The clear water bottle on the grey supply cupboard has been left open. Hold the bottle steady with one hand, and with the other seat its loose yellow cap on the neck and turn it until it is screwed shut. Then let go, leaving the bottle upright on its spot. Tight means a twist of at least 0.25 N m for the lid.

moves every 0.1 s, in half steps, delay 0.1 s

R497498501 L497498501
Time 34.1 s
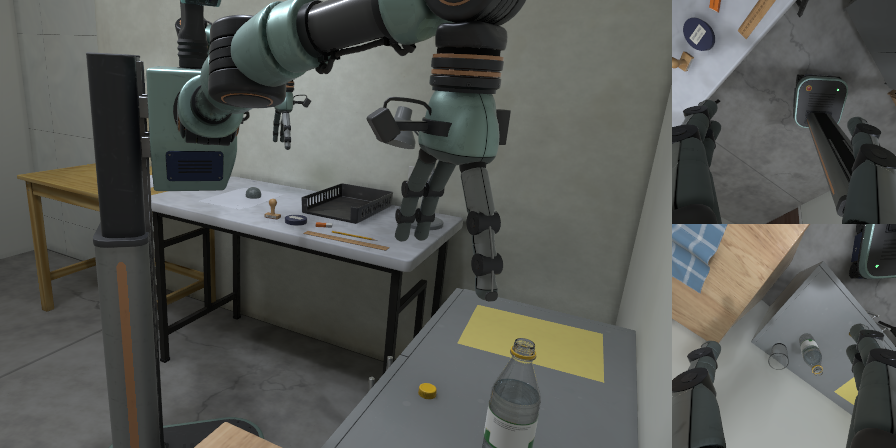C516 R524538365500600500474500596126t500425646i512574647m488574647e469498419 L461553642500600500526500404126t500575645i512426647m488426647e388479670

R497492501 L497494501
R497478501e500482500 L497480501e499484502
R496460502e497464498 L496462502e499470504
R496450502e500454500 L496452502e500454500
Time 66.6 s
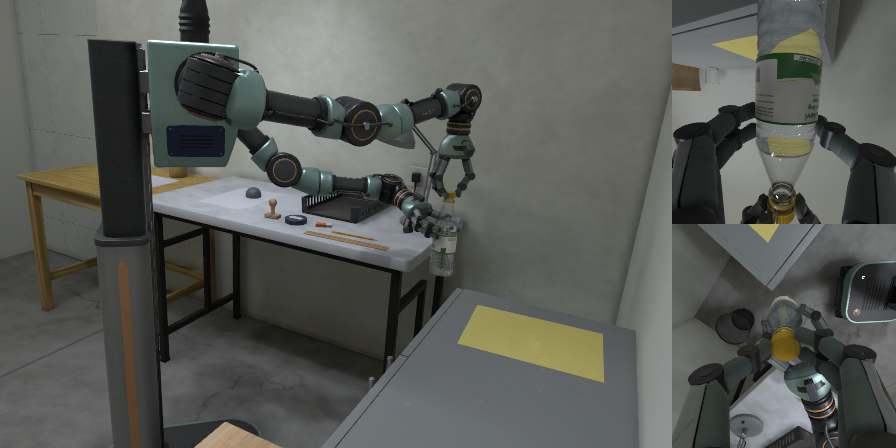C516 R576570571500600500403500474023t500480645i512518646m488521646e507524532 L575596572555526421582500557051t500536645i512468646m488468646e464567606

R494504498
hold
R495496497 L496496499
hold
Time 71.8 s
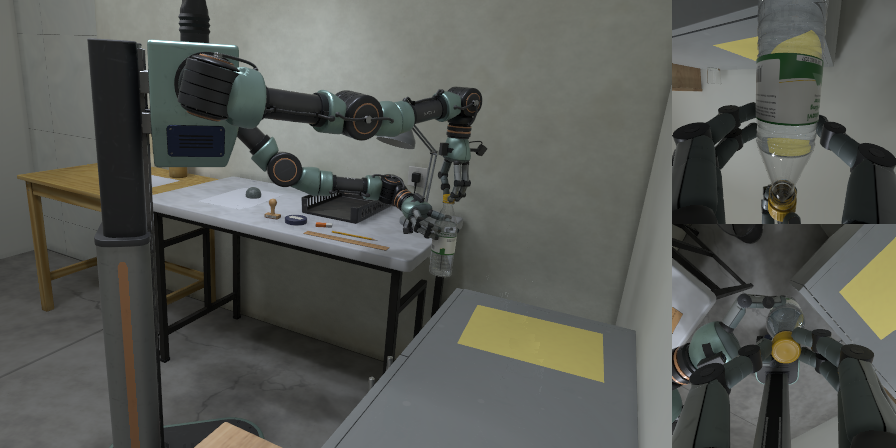C516 R576572572499600500530500405021t500480645i512516646m488521646e508521532 L575596572555526420582500557051t500536645i512468645m488469646e464567606

R494498498500510500500i500489496
R494498498500512500500
R492498497500512500500
R493498496500510500500
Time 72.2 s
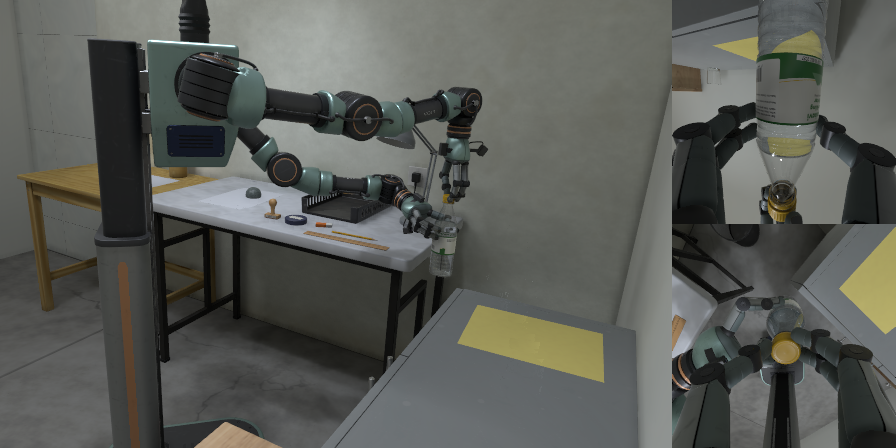C516 R576572572499600500524500403020t500481645i512515646m488521646e508521532 L575596572555526421582500557051t500536645i512468645m488469646e464567606

R493498496500510500500
R493498496501510498500
R493498496500498500500 L496496499500500500500
hold
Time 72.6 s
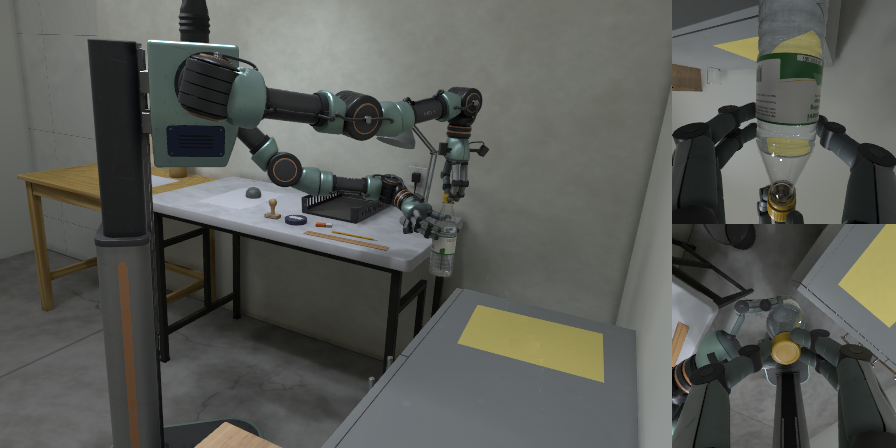C516 R576572572499600500517500402020t500481645i512514645m488521646e508522532 L575596572555526420582500557050t500536645i512468645m488469646e464567606

hold
hold
hold
Ri500491497 Lt500485497i500511498m500509499
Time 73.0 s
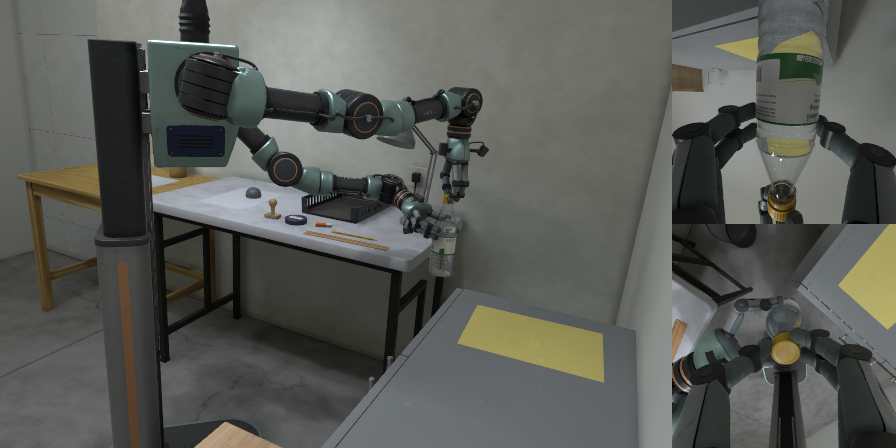C516 R576572572498600499521500402020t500481645i512514645m488521646e508520532 L574596572554526420583500556050t500536645i512468645m488469646e464567607

Lt500495499i500504499m500503499
Lt500501500i500499500m500499500
Rt500520491i500492497 Lt500502500i500498500m500498500
R494496498501502498500 Lt500503500i500497500m500497500
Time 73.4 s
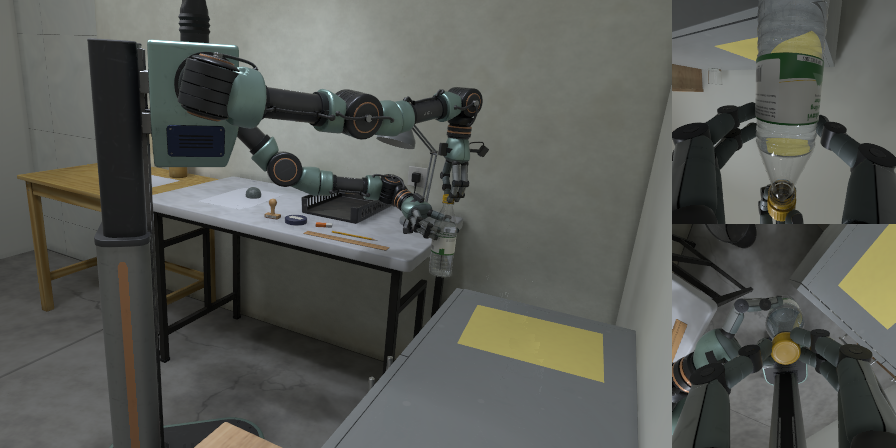C516 R576572572498600499520500402020t500481645i512514646m488521646e508520532 L574596572554526420583500556053t500538645i512467645m488467646e464567607

Lt500503500i500496500m500496500
R492494497500502500500 Lt500511500i500486501m500487501
Lt500517500i500482501m500482501
Lt500512500i500485501
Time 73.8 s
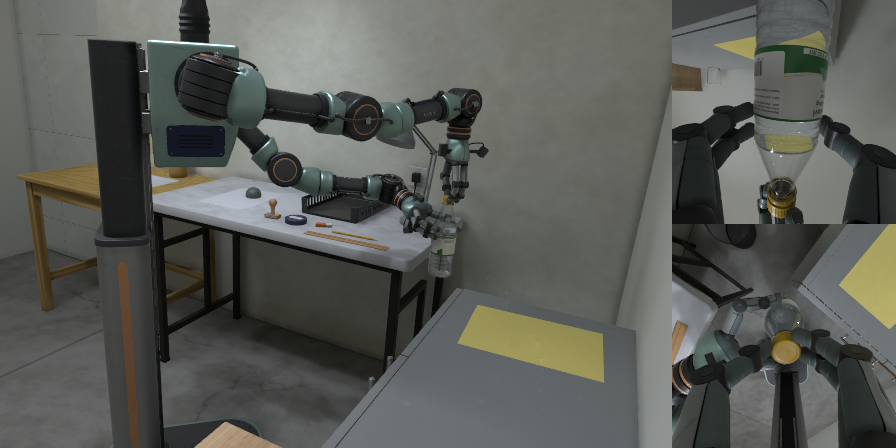C516 R576573572498600500519500402020t500481645i512515646m488521646e508521532 L575596572555526420582500557063t500543646i512462646m488463646e464567606

Li500492500
hold
Rt500516493i500494498m500483494
Rt500518493i500492498m500482494
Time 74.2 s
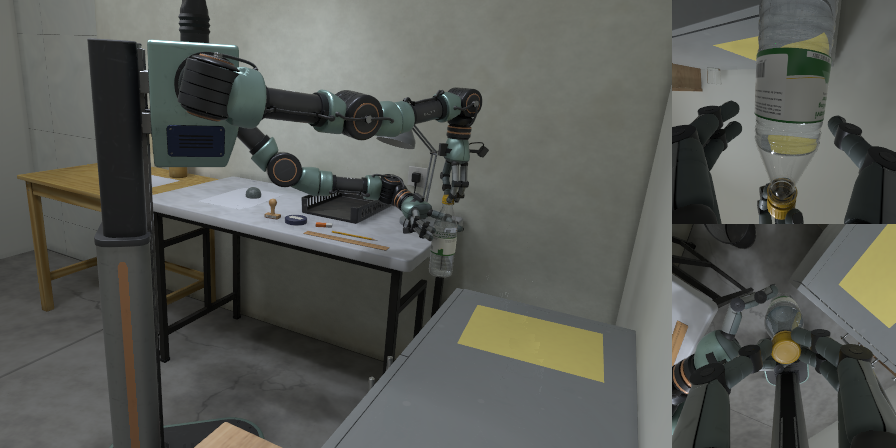C516 R576573572498600499519500402020t500481645i512515646m488521646e508521532 L574596572555526420582500557090t500554646i512447647m488448647e464567606

Rt500519492i500491497m500481493
Rt500517493i500493497m500483494
Rt500518492i500491496m500481493
hold
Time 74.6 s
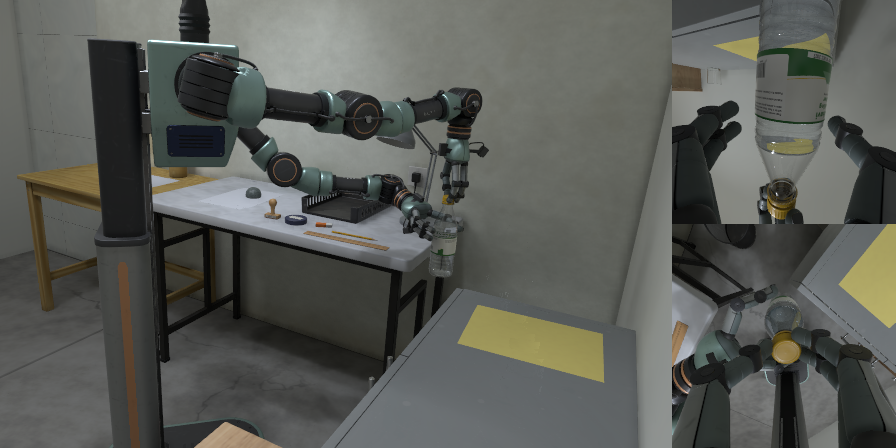C516 R576572572498600499519500402020t500481645i512515646m488522647e508521532 L574596572555526420582500557090t500554646i512447647m488448647e464567606

Ri500491497
R494494494
R497492486500502500500 L489494509
R502490472500508500500 L481492521
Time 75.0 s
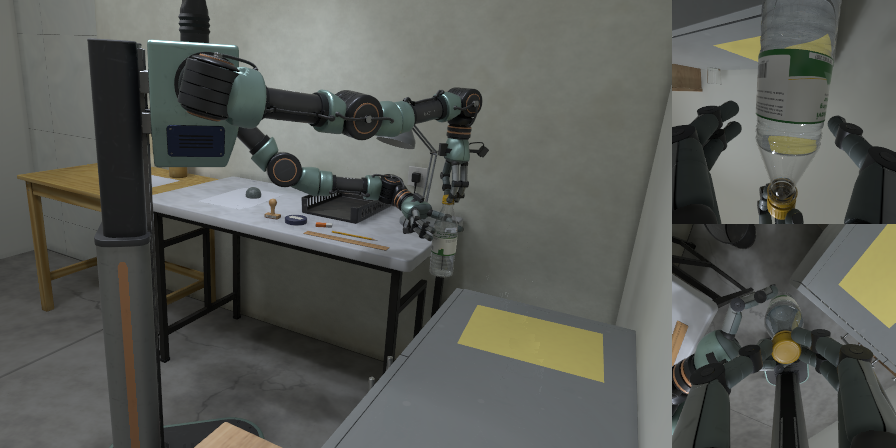C516 R576572572499600499519500402020t500481645i512515646m488522647e508521532 L574596572555526420582500557090t500554646i512447647m488448647e464567606

R507490454501512498500 L472490532
R512492438501514498500 L465486539
R520492422500516500500t500516494i500493498m500482494 L462484542
R528490408500518500500t500517493i500492497m500481493 L463486541
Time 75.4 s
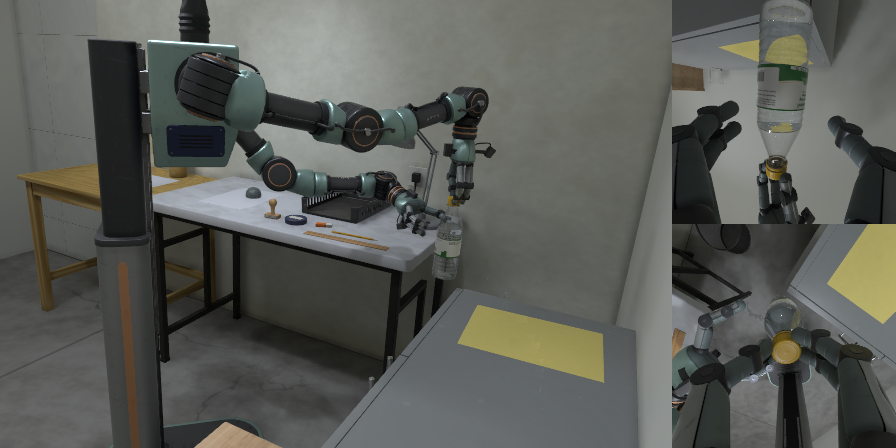C516 R579572563499600500512500401020t500481644i512515646m488522647e509528528 L570595579555526421582500557090t500554646i512447647m488448647e459571609

R528492401500516500500t500518493i500491497 L471488533
R529494395500516500500t500518492 L478490526
R531494396499516502500 L486492514
R530494397499516502500
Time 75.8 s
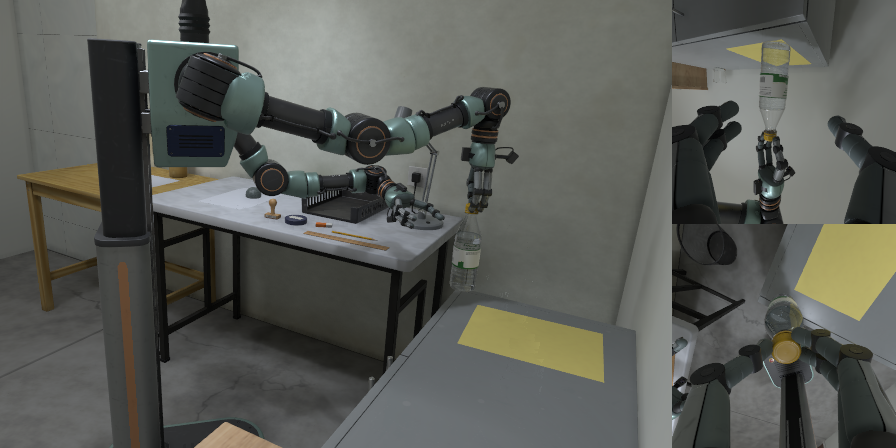C516 R585571543499600500499500400020t500481645i512515646m488522647e512532517 L564593586555526421582500557090t500554646i512447647m488448647e454575613

R530494397498516499500
R527494398499516497500 L498498499
R523492393498516499500
R518494394500516500500
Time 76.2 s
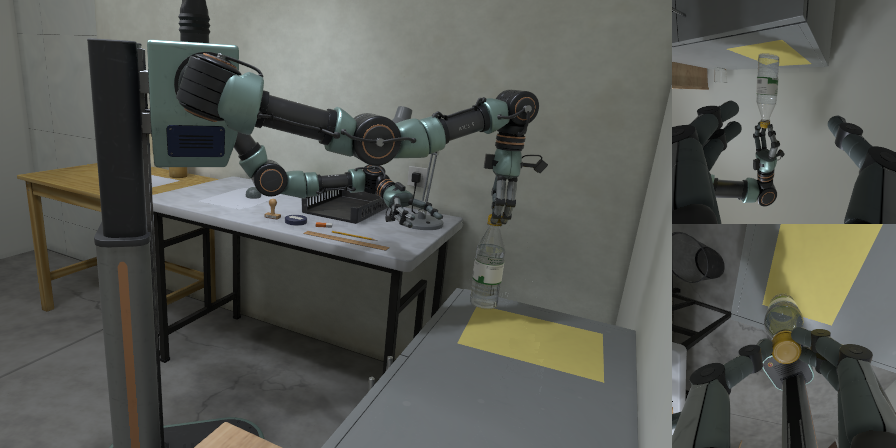C516 R593571520499600500487500401020t500481645i512515646m488522647e516530505 L563592587555526420582500557090t500554646i512447647m488448647e453575614

R512494395500516500500
R508494395500516500500
R502492393498516499500
R494492393498516499500
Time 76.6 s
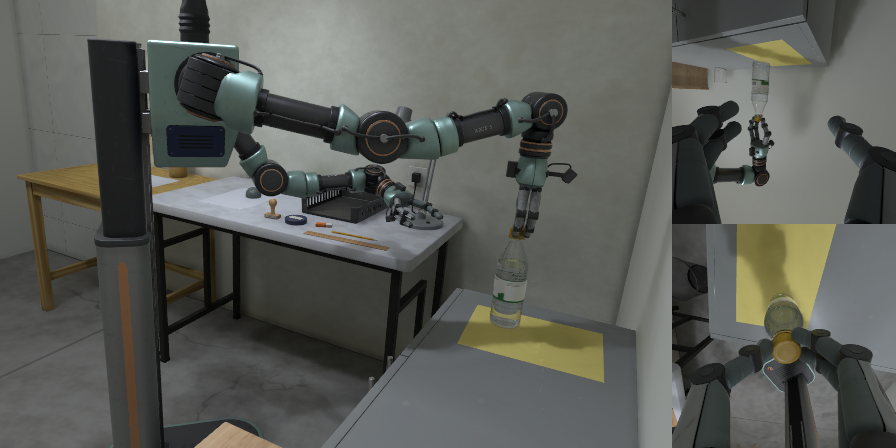C516 R596571497498600500475500403020t500481644i512515646m488522647e518527492 L563592587555526420582500557090t500554646i512447647m488448647e454575614

R489494394500516500500
R485494396500516500500
R477494398500516500500
R472494395498518499500
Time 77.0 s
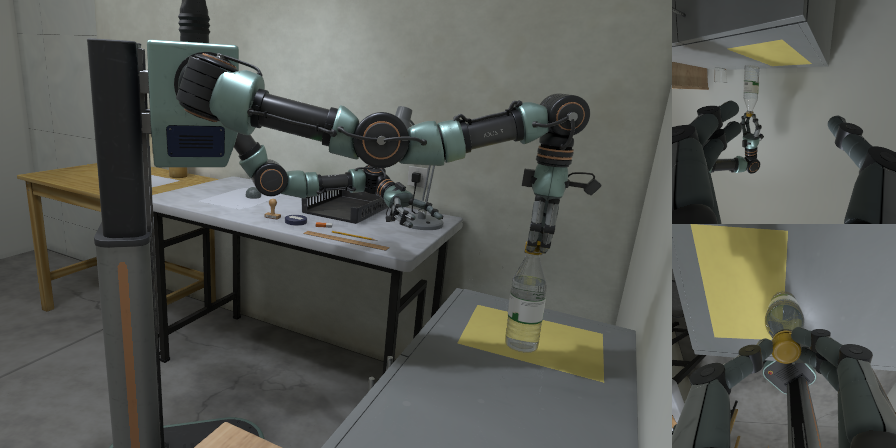C516 R595571474498600500463500407020t500481644i512515646m488522647e518527480 L563592587555526420582500557090t500554646i512447647m488448647e454575614

R466494396498518499500
R461492400500516500500
R457492402500516500500
R452494403500516500500m500480492
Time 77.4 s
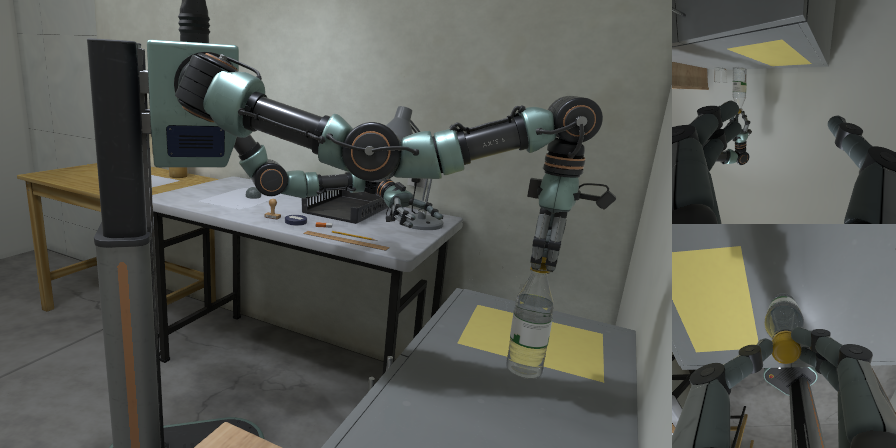C516 R589571451499600500452500412020t500481644i512515646m488522647e513531466 L563592587555526420582500557090t500554646i512447647m488448647e454575614

R448494405500516500500
R449494406500516500500
R448494405500516500500
R448498405500516500500
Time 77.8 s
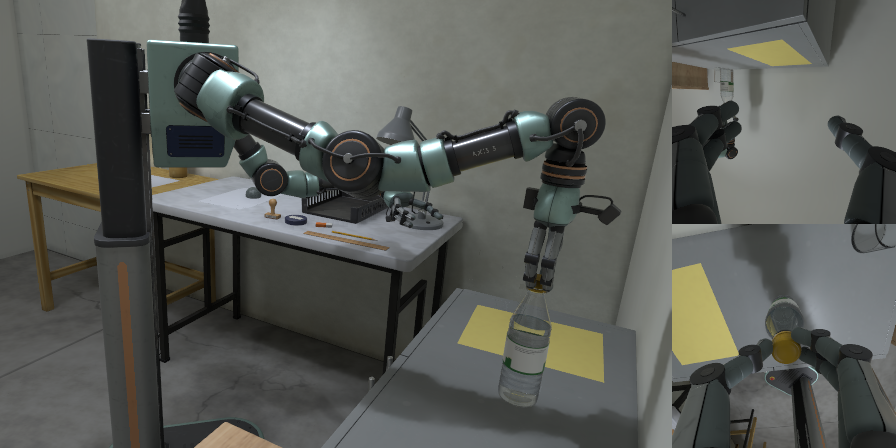C516 R579570430499600501442500419020t500481644i512515646m488522646e506534451 L563592587555526420582500557090t500554646i512447647m488448647e454575614

R447500407500516500500
R448502408500516500500
R452506417500514500500
R460510430498510499500
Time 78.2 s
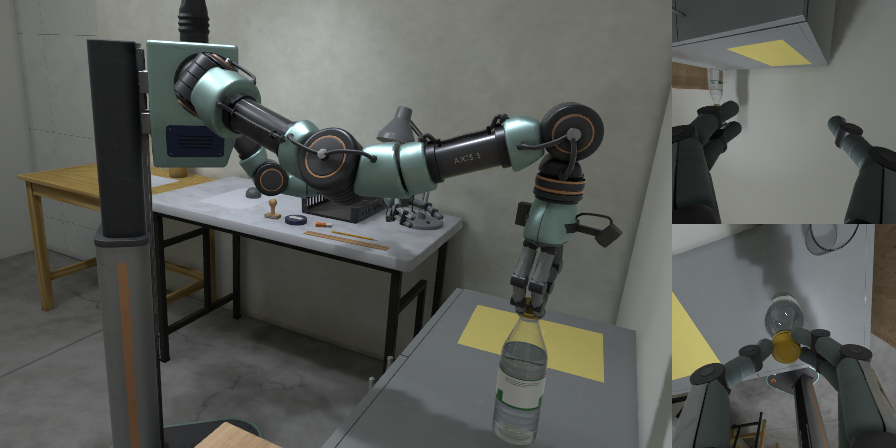C516 R569572410499600501432500426020t500481644i512515646m488522646e498532439 L563592587555526420582500557090t500554646i512447647m488448647e454575614

R468514450
R478518471
R489520488
R494516498
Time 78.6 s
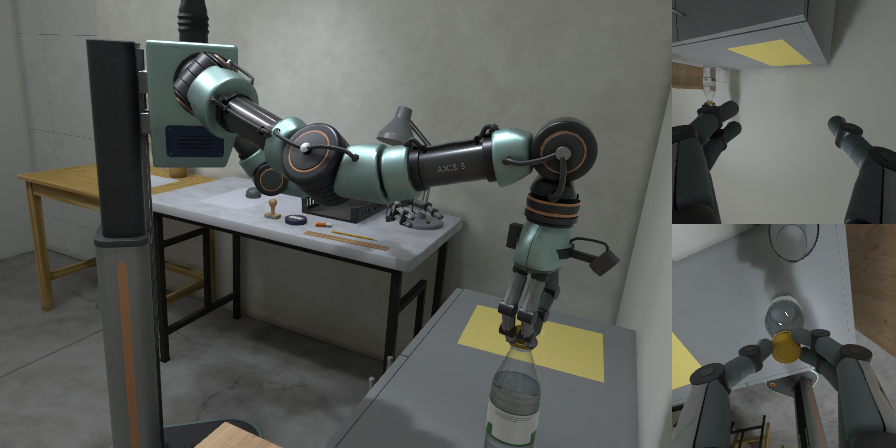C516 R563576398499600501429500429020t500481644i512515646m488522646e493531434 L563592587555526420582500557090t500554646i512447647m488448647e454575614

R495506504
hold
hold
hold
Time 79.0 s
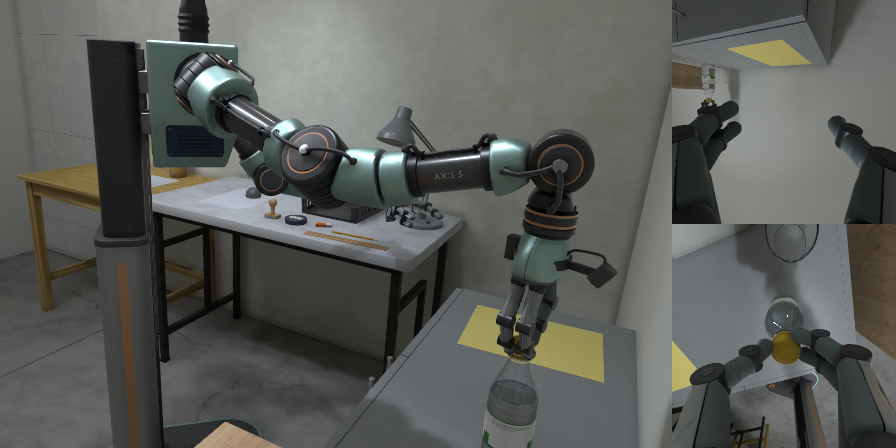C516 R562579397499600501429500429020t500481644i512515646m488521646e493532434 L563592587555526420582500557090t500554646i512447647m488448647e454575614

hold
hold
L496498502
L498498503
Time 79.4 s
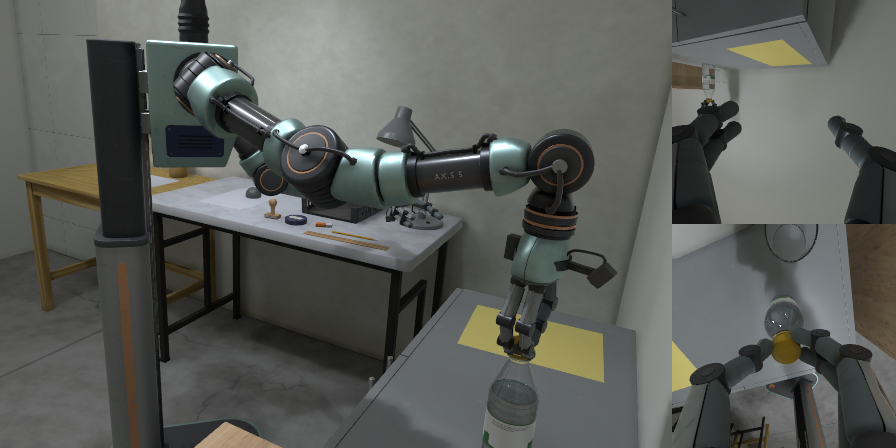C516 R562579397499600501429500429020t500481644i512515646m488521646e493532434 L563592587555526420582500557090t500554646i512447647m488448647e454575614

hold
L498498503
L496498502
hold
